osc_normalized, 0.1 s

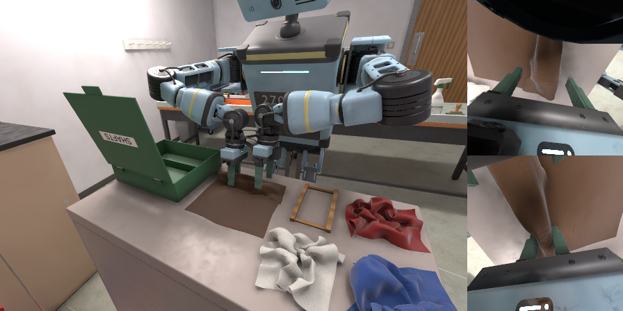R 404 -87 20, 18 0 -98, 98 0 18, 28. L 386 17 39, 17 0 -98, -98 1 -17, 88. Base. Camera 946 226 420, -78 -44 -44, -47 88 -5

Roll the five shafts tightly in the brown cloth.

[0.000, 0.000, 0.000, 0.000, 0.000, 0.000, 0.53, 0.006, 0.000, -0.025, 0.000, 0.000, 0.000, -0.60, 0.000, 0.000, 0.000]
